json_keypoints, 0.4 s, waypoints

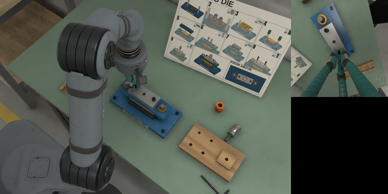R 470 3 129, 0 1 -100, -97 -25 0, 12. Camera 111 -365 970, 36 32 -88, 61 -79 -4
{"arm": {"points": [470.1, 2.1, 249.2, 486.0, 6.7, 129.3, 455.0, -1.2, 129.2]}}

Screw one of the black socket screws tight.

{"arm": {"points": [469.9, 2.3, 249.2, 480.5, 2.3, 129.3, 460.5, 3.3, 129.2]}}
